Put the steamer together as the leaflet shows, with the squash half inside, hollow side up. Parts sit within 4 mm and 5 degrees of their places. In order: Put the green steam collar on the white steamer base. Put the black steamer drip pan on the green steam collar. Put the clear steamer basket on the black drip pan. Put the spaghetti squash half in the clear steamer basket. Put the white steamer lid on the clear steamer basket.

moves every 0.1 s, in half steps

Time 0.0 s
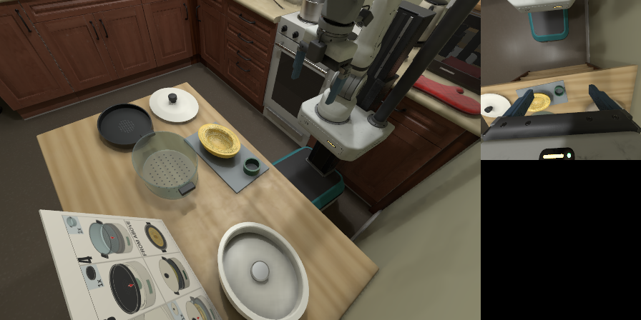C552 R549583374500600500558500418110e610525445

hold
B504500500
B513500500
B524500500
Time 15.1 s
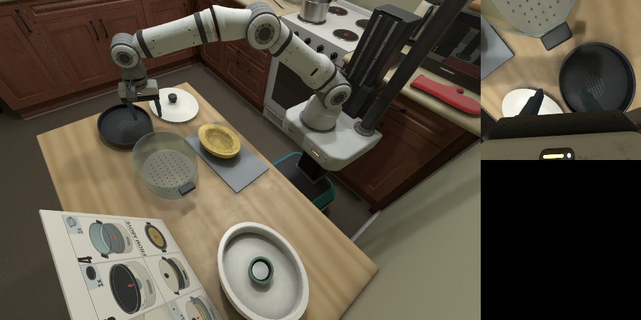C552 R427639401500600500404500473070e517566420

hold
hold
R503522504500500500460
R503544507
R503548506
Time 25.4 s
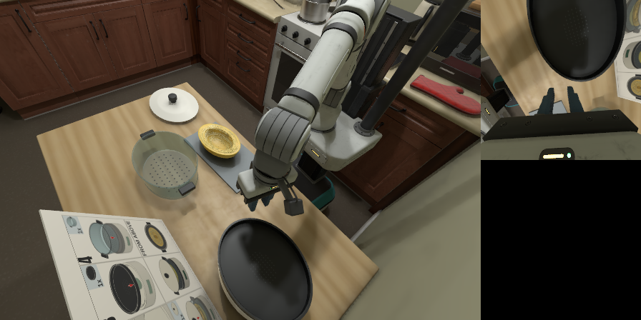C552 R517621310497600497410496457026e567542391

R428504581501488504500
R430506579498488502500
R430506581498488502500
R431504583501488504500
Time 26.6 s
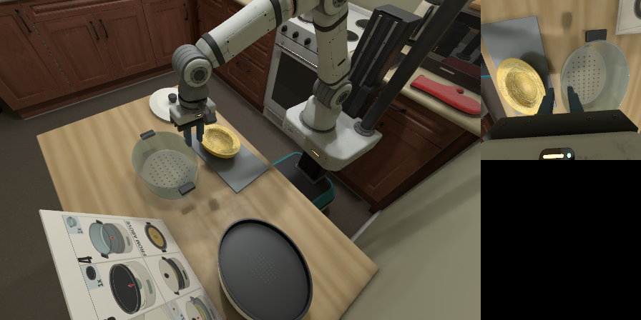C552 R473626362493600494422491438026e553539412

R482508522
R490508512
R497506507
hold
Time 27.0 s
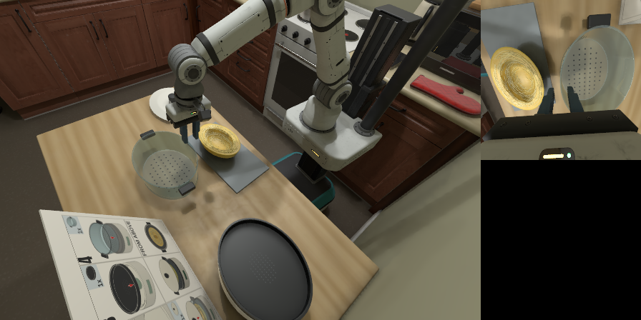C552 R469628367493600494422491438026e551539413

R500500500
hold
hold
hold
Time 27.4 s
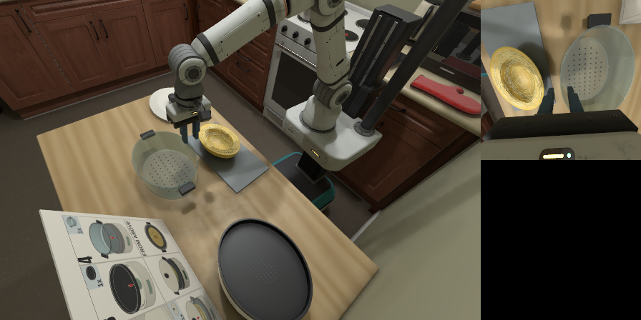C552 R469628367493600494422491438026e551539413

R500518500500500500504
R498538498
R495552497
R495550497
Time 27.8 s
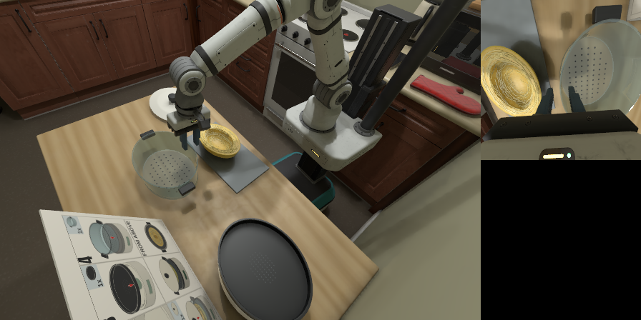C552 R469637367493600494422491438030e549541411

R498540498
R498526498
R500516498
R500510500
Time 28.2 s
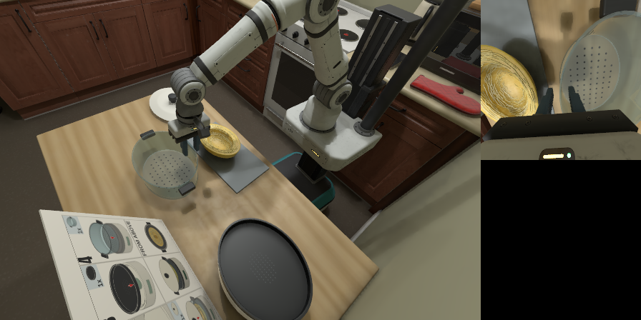C552 R468642366493600494422491438030e546543410

R500506500
hold
hold
R500500500500498500500
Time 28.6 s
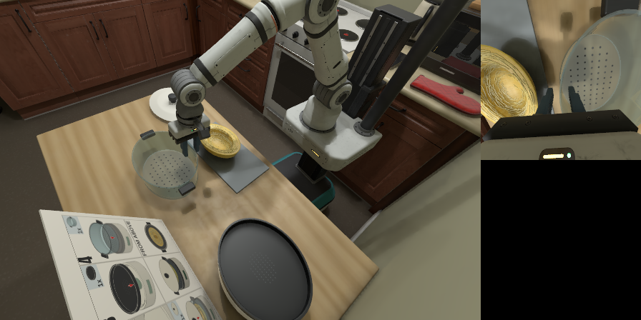C552 R468643366493600494422491438030e546543410

hold
hold
R500500500500500500470
hold
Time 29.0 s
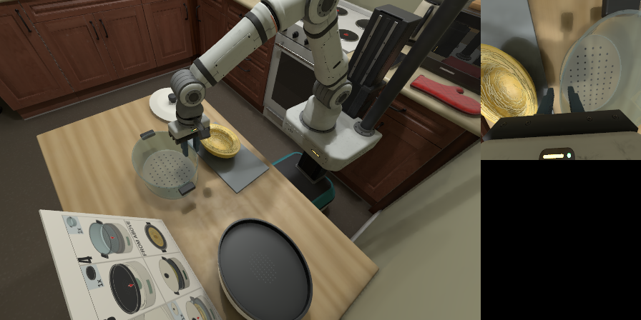C552 R468643366493600494423491437023e546543410

hold
hold
hold
R500498500
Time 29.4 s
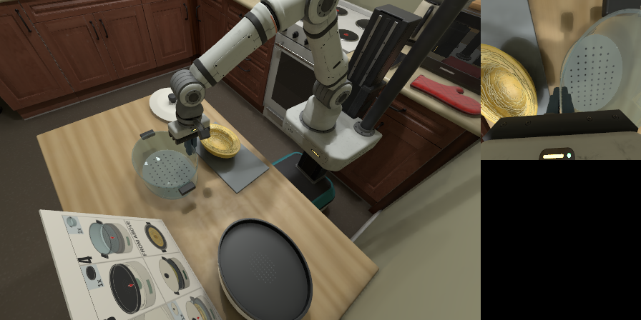C552 R468643366493600495423491437004e546543410

R500494500
R500478500
R500460502
R500454502
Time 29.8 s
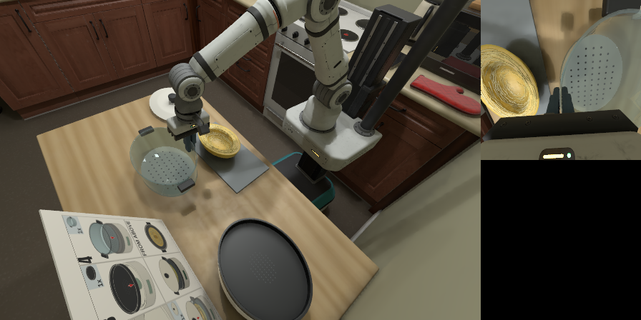C552 R468638366493600495423492437004e547542410

R502456502
R500468500
R500480500
R500490500
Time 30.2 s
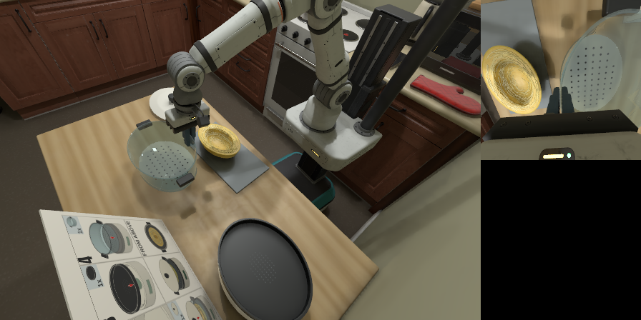C552 R468632366493600495423491437004e549541411

R500494500
hold
R500498500498500502500
hold
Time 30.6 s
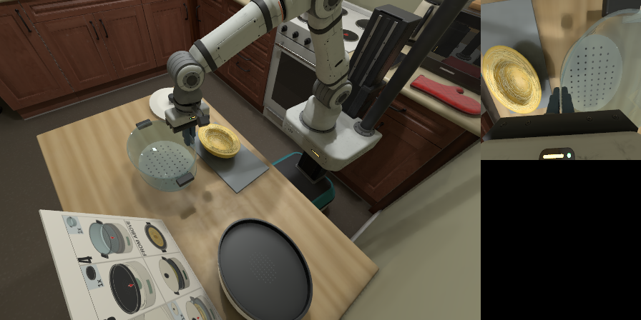C552 R468632366493600494423491437004e549541412

hold
R503472495
R510444490
R527426472
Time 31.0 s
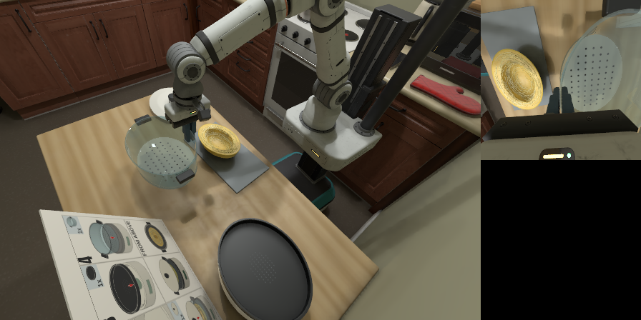C552 R470624365493600494423491437004e551539412

R544424453
R559436436
R567452428
R573468423
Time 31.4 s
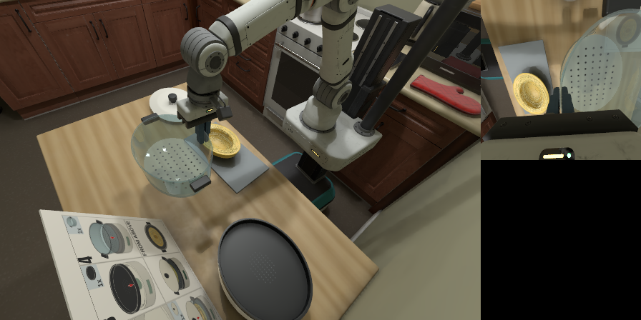C552 R481613353493600495423491437004e559536410

R574476420
R576484420
R576490420
R578494418
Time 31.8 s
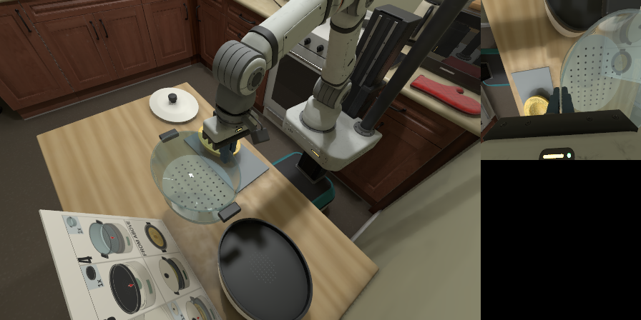C552 R497609335493600495423491437004e565536405

R578498418
R576500418
R576500418
R576500418
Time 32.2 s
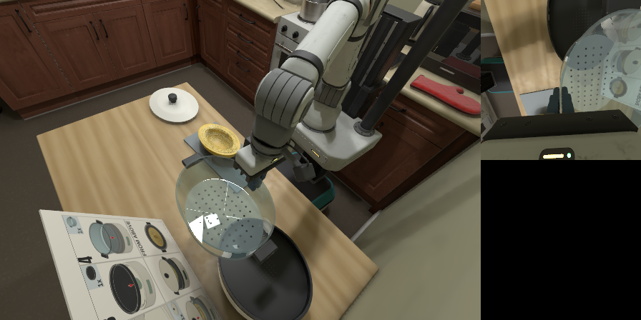C552 R516610314493600495423491437004e570538397

R576502420500500500500
R576502420
R573506423
R558508440
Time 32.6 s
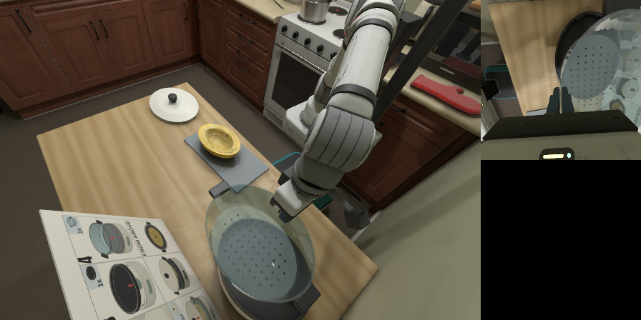C552 R532611297493600496423492437004e573543386

R539508458
R522506475
R511504486
R505502493
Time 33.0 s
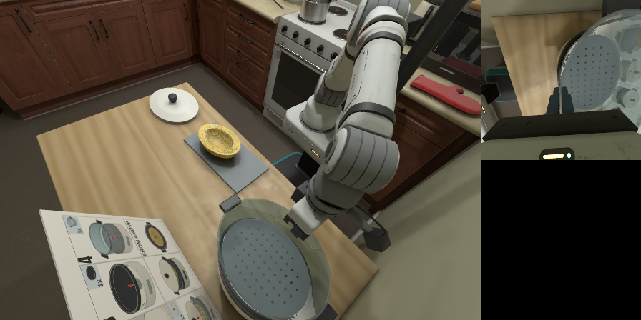C552 R536613292493600495423492437004e575545381

R502500498
R500500500
hold
hold
hold
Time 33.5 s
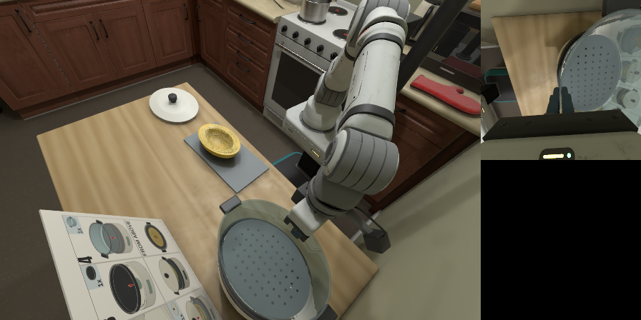C552 R536613292493600495423492437004e575546381

R500514500
R500530500500500500500
R500532500
R500522500498500500500
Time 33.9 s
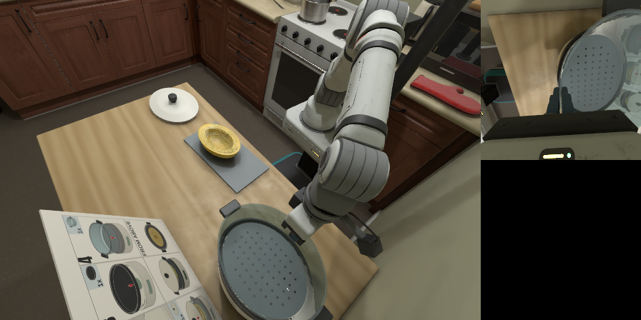C552 R536618292494600496423492437004e574546380

R500514502
R500508500
R500504500
hold
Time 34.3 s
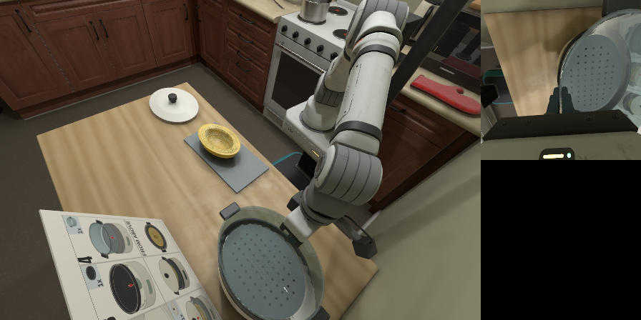C552 R536621292494600495423492437004e574546380

hold
R500500500500500500526
hold
hold
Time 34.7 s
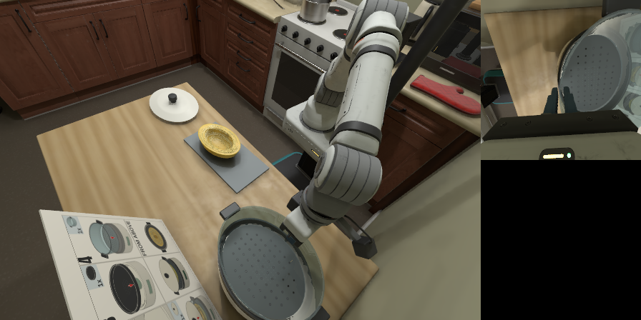C552 R536621292494600495423492437015e574547380

hold
hold
hold
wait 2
R502478502
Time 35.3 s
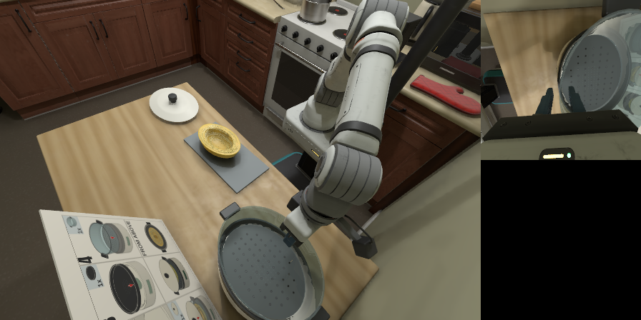C552 R536621292494600495423492437030e574546380

R503454504
R503438507
R500438512
R488456535
